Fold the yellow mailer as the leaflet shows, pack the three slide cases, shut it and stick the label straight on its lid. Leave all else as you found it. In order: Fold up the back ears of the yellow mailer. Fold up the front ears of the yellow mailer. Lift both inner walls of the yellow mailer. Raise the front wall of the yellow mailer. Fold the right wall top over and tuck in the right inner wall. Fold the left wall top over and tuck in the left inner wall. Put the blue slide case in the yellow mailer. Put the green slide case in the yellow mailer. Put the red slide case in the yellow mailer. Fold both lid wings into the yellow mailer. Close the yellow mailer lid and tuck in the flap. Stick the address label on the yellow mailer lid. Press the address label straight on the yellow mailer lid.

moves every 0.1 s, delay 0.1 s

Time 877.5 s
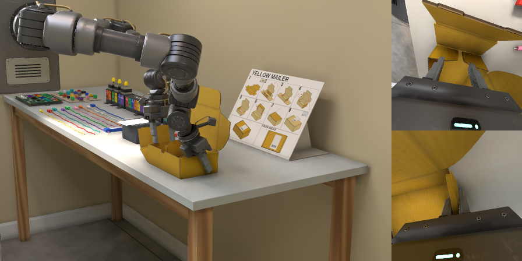C513 R513647723542587526552500415010e494549655 L475634761511598485583499555057e435547818

R505523501503500491504
R505517501
R506509501502500491500 L501510500501500500496
R506502501
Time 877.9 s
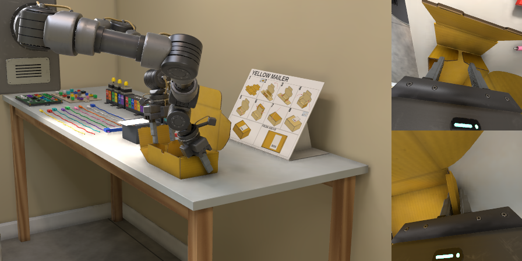C513 R513647722543587524552498415014e494549655 L475634761510598485583500555058e435547819

R505495503e500499496 L502510501
R505494502e501497494 L501509500
R504495501503500495495e500498497 L501509500501501500500
hold
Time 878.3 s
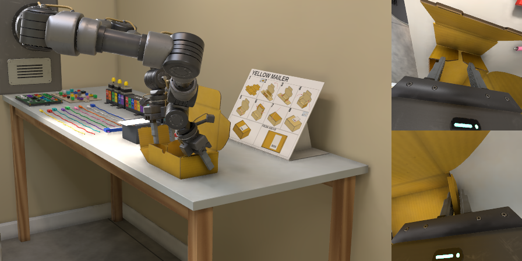C513 R514645723547584526552497415011e494547654 L475634761510598485583500555053e435548819

hold
R502502500501500499497
R502503500
R502508500
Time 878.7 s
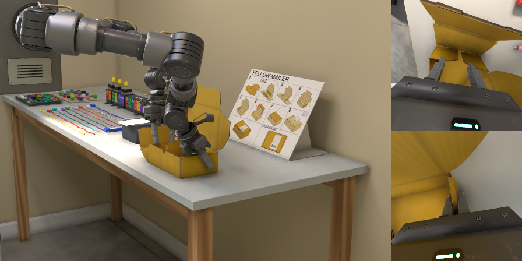C513 R514644723547584528552499415009e494547653 L475634761510598485584500555053e435547818

R502512500
R502517501499500498504
R502522500
R503502501500500501500 L503502501500500501500
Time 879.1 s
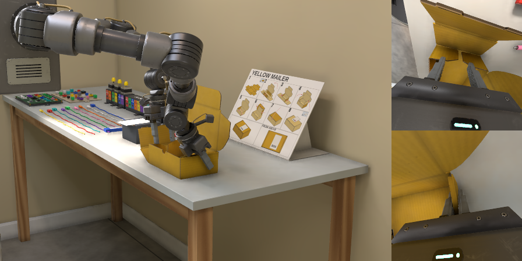C513 R514645723548583528552499415013e494549653 L475634761511598485584499555053e435548818

R503499501500500500497
hold
R499501499501500498500
R499499500
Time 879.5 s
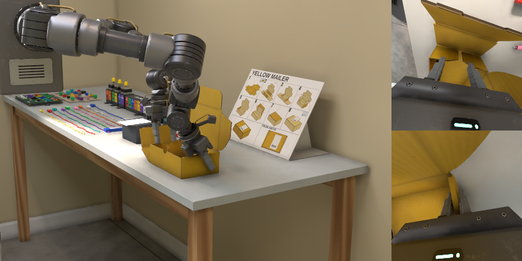C513 R515645723547584528552499415010e494548653 L476634762510598485583500555053e435547818

R499503501500500499497 L500503500
R500513503 L500507501
R500524503500499498500 L500510502
R500528503
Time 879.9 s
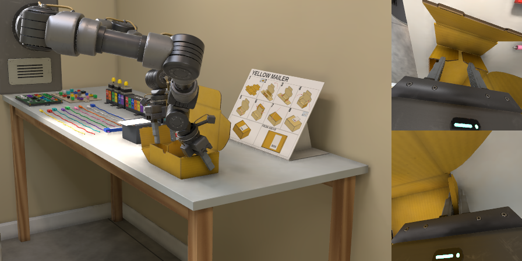C513 R514645723548583528552499415009e494549653 L476634762511598485583499555053e435548818

R500529502
R500529502
R505504502500500501500 L506504502500500501500 B500500500
hold
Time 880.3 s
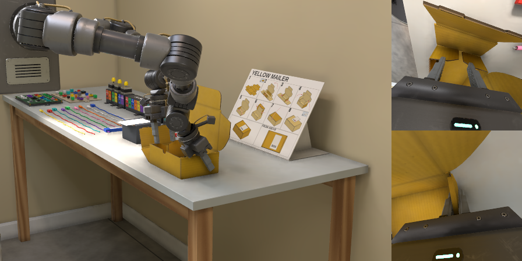C513 R514646723546585527552499415010e494549653 L476634762510598484583500555054e435548819

L505503502
hold
hold
R502503501501500497495 L498486502504504498529
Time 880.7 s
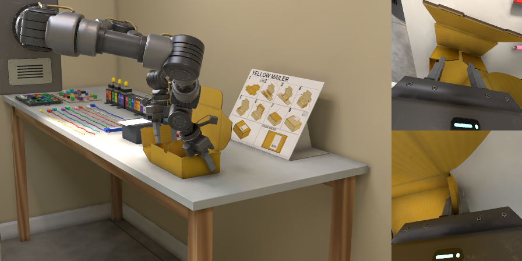C513 R515646723545585527552499415009e494549653 L477634762510598485583500556053e435548819

L494470505507510496497
L490461513512520494500e503459504
L486467523517530494500e503449502
L485476532520536494500e500453503
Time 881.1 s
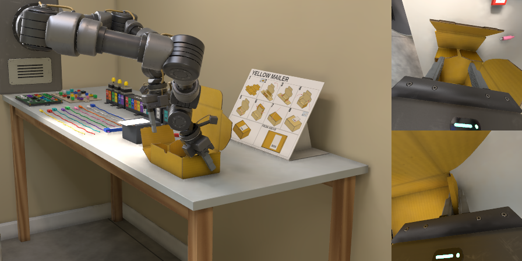C513 R515646723546585527552499415009e494549653 L473621767515599497594487531050e436533820

L486487536521539494500e498457501
L486492538521539495500e495466505
R501501500500500500500 L501501499499498500500e500501500
Le502515499
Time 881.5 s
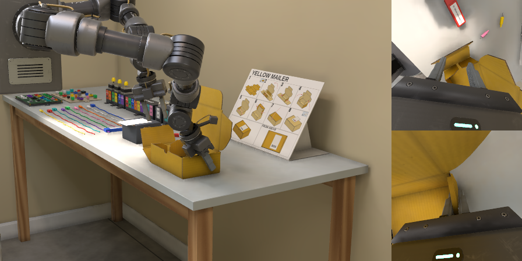C513 R515646723545585527552499415009e494549654 L469617778523597509597478492050e435522822

hold
hold
hold
R500501500500500500490 L496498509505509499500
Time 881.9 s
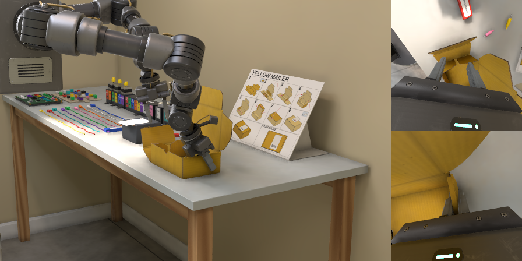C513 R516646723545585527552499415009e494549653 L470618774520598506598480504050e436524821

L493496519510519498500
L491494527515528497500
L489493531518533496500
L488492534520536496500
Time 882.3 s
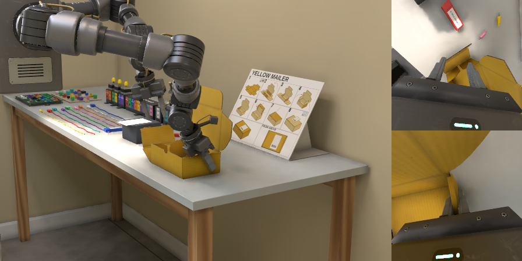C513 R516646723545585527552500415009e494549653 L467616784528595515591478465050e434520824

L489495534520535496500
L497509532520533497500
L506524529520529498500
L513533522517522499500e504527500
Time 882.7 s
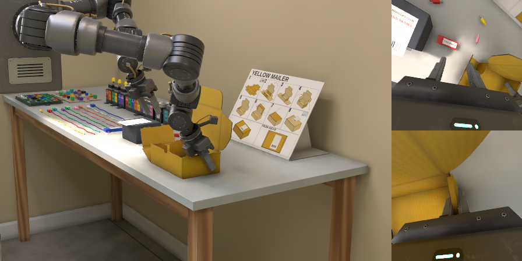C513 R515646723545585527552499415009e494549653 L465619797542587524564491424050e431522829

L515532515513515499500
L510520507507507500500
L504508503503502500500
L500501500
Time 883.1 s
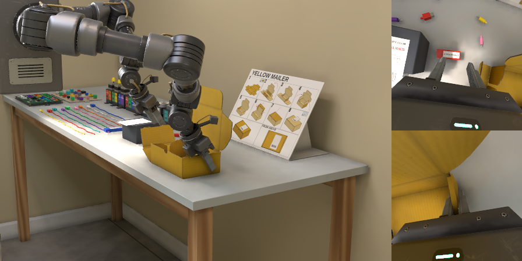C513 R516646723545585527552500415009e494549653 L469627801546584529553500415050e432529828

hold
hold
hold
L508497487
L515495475
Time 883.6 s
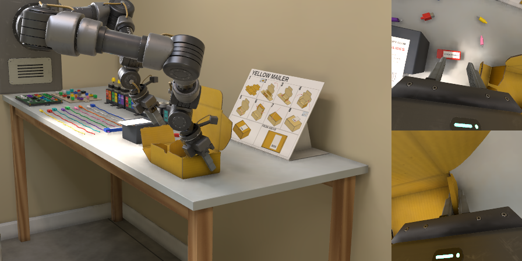C513 R516646723545585527552500415009e494549653 L469627801546584529553500415050e433529826

L517493472
L515493475
L516495475
L518499471
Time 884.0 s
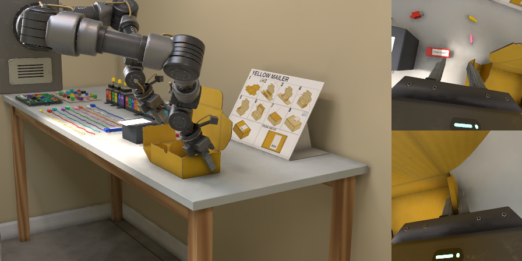C513 R516646723545585527552500415009e494549653 L476625790546584529553500415050e438528816

L521502467e515503465
L523503462
L523507463
L520512468500501500503
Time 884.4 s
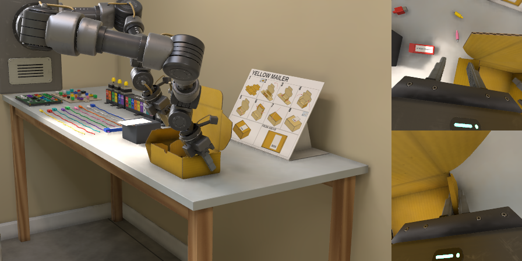C513 R516646723545585527552500415009e494549653 L484625776546584529553500415050e443530801

L515516476500501500503
L511518484500500500497
L506521491500500500495
L503523496500500500481
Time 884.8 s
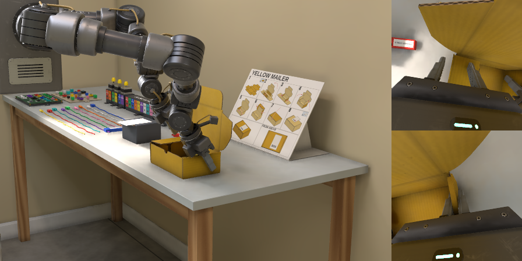C513 R516646723545585527552500415009e494549653 L490631767546584529553501415053e445537793

L500524500
L499522502499500500473
L497517505
L498514506500500500490
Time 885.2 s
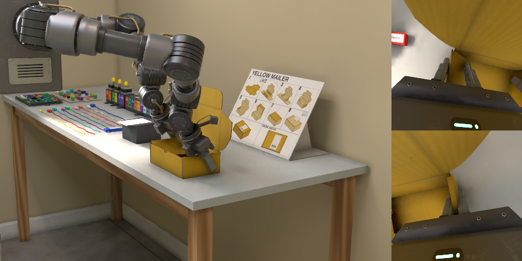C513 R516646723545585527552499415009e494549653 L490640767546584529553500415024e444543793

L498510504501499501490
L498508504502499502490
L499506502502499501494
L500506502
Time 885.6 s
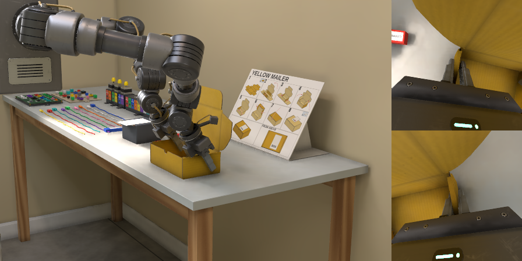C513 R516646723545585527552499415009e494549653 L489642769546584530553501415011e444544793

L500506501501499501500
hold
hold
hold
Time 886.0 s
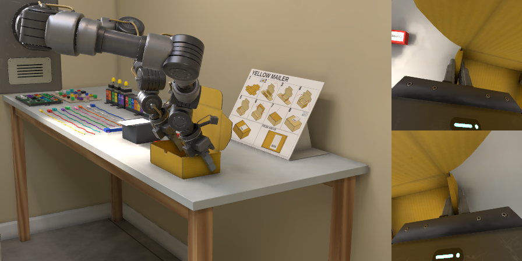C513 R516646723545585527552499415009e494549653 L489643769546584530553501415010e444545793

hold
hold
hold
hold
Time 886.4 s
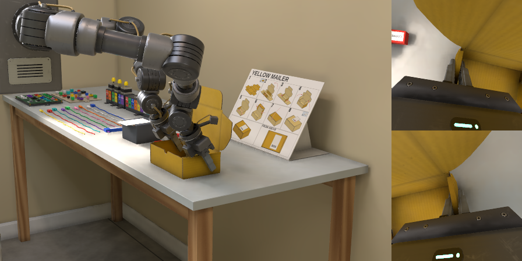C513 R516646723545585527552499415009e494549653 L489643769546584530553502415010e444545793

hold
hold
hold
hold
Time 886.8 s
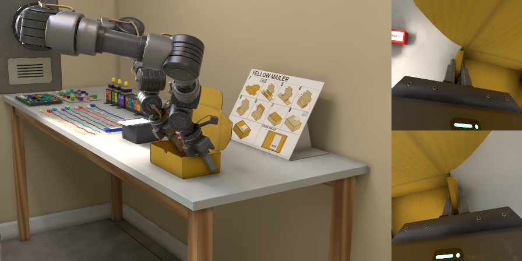C513 R516646723545585527552499415009e494549653 L489643769546584530553501415009e444545793

hold
L501508501
L501513501
L501517501e497517497
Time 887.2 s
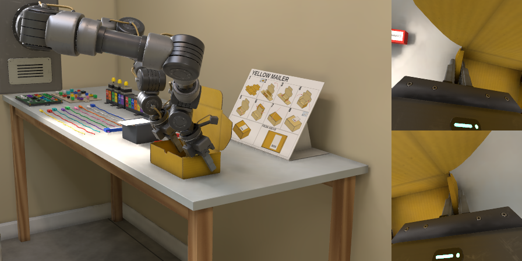C513 R516646723545585527552499415009e494549653 L489644769546584530553501415010e444546793

L501518501e496520498
L501519501e496521498
L501520502e496521496
L501520502
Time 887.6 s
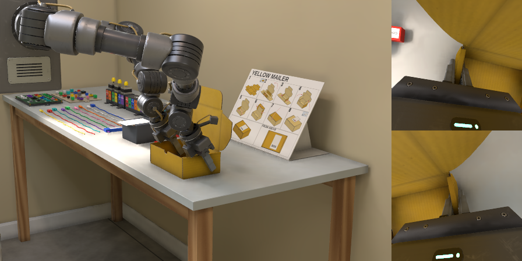C513 R516646723545585527552499415009e494549653 L488646768544585529553501415010e443550795

L502520502
hold
L502519503
hold
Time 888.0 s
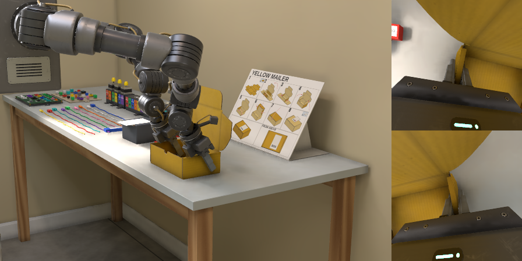C513 R515646723545585527552499415009e494549653 L488647768542587527553501415010e442550795

hold
hold
hold
R502499502500500498500 L503511502505499495504
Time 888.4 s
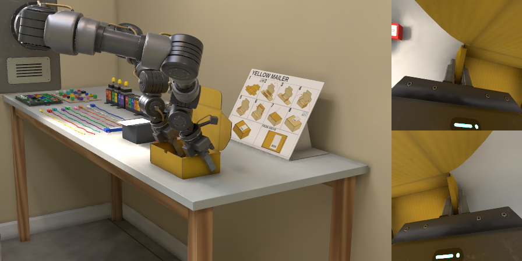C513 R515646723545585527552499415009e494549653 L488647768541587527553501415010e442551796

R503499502500500497500 L503504501505498495500
L503498501
R504498501500501497500 L504494501504499495500
R505499500500505497500 L511495503504502496500
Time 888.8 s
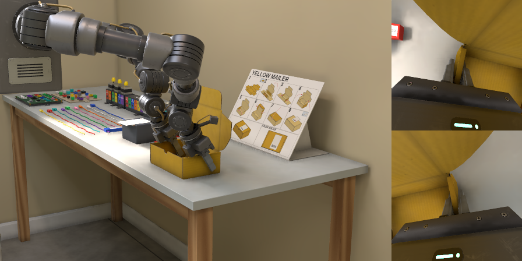C513 R516646723545585527553499415009e494548653 L488646768542586528553502415014e443550795

R508499499500508497500 L519497506503506497500
R509501499499510499500 L526499508502509498500
R510501500499512499500 L529499509501511499500
R510501500499511499500 L528499508500510499500
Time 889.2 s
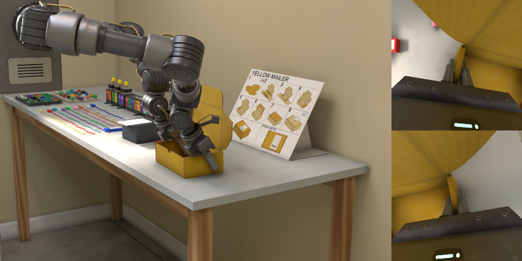C513 R519645722549584522543499410009e494550656 L496645770547584527545503411014e443548797

R508501499499509499521 L523500505500509499516
R504500500499505499500 L513501502500506499500
R501499501 L505501500
R500499501
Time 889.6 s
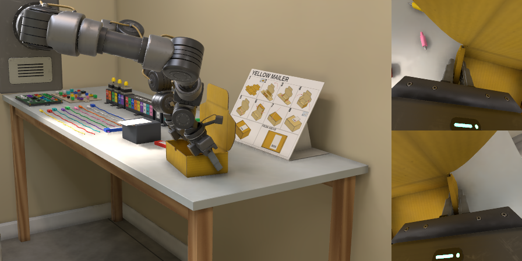C513 R521645723551584517533499406022e493550659 L504645772550584521535502406028e443547798

R500497500500500500500 L500499500499500500500
R500493500 L500494500
R500486500 L500486500
R499469500 L497466502500498500500e502474508
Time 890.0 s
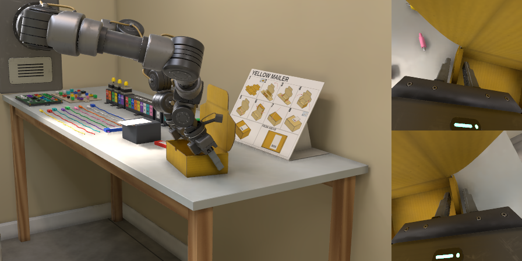C513 R521643723551584517533499406030e494549658 L504644772550584520535502406030e443545799

R496452502502501503540 L491450505498495500540e501461512
R486446508507503513540 L474453515494485501540
R474451514513504523540 L455470526491474503540
R466457518517506531540 L443486534489468504540
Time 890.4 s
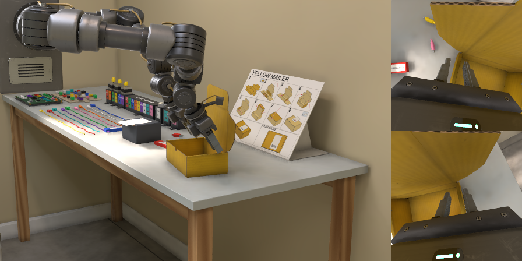C513 R518625725542588521530508405030e495537653 L497627776547586522548497412044e441533808

R463459517518506533540e499484470 L441493536488466503540e487486534
R467455506515505528540e497483466 L440496535487465503540e487476530
R473450494512503521540e495480465 L439495535487464504500e483475532
R481452486507502513540 L437495534487464505500e478481537
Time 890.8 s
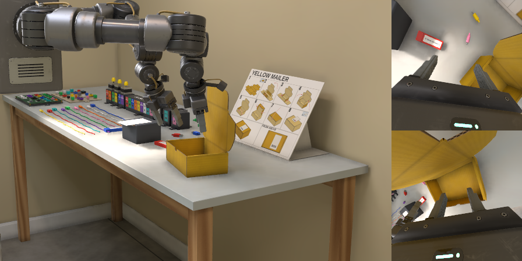C513 R504608729509591540513538409063e494529640 L474624790531591525582487445102e435526822

R487461484504501507500 L437496535487465505500e473482540
R493477490501500503500 L437498536488466504500e467487544
L439498537489469504500e458494550
L440500537489472504500e450500552
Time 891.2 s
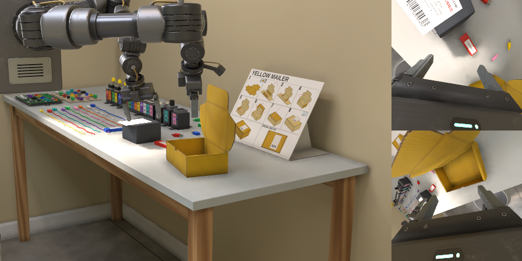C513 R500594724501590544509544411096e493524633 L449622804515597521599486491106e422520840

L442500537490474503500e442505552
L442502536492477503500e436509549
L441503536493480503500e429509545
L442504538494483502500e424507538
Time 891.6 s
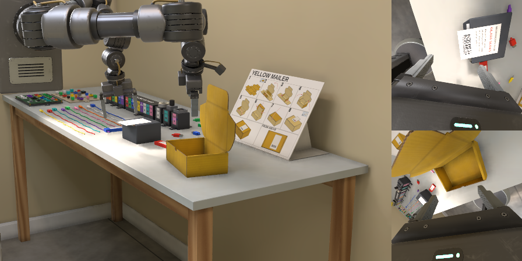C513 R500594724501590544509544411096e493524633 L425622819506599511596491527106e396523860

L445504539495486501500
L446506539496489501500
L446508540497491502500
L446509539498493501500
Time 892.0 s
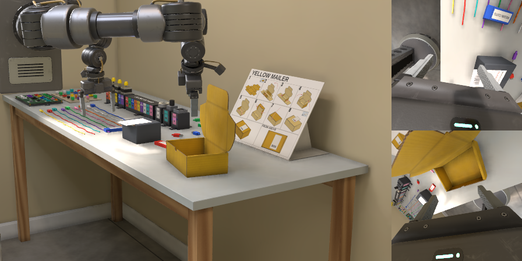C513 R500594724501590544509544411096e493524633 L403624835503600505589495545106e361527871

L447509540499495501500
L446509541499495501500
L446509541499495501500
L446510541499494501500
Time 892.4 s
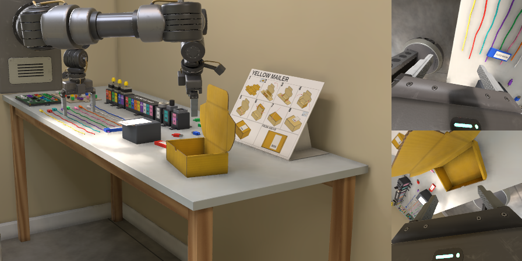C513 R500594724501590544509544411096e493524633 L381628851501600502585498552106e326532868

L448509539498495501500
L454508535499496501500
L463506529499496501500
L478503517
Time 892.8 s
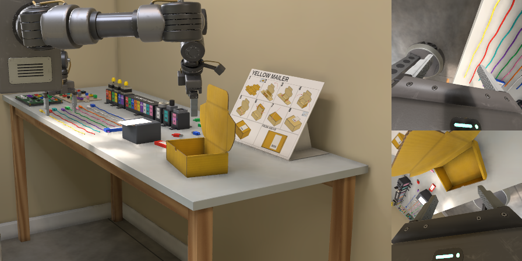C513 R500594724501590544509544411096e493524633 L361631866500600500581500558106e306535860

hold
L500500500501500500500
hold
hold
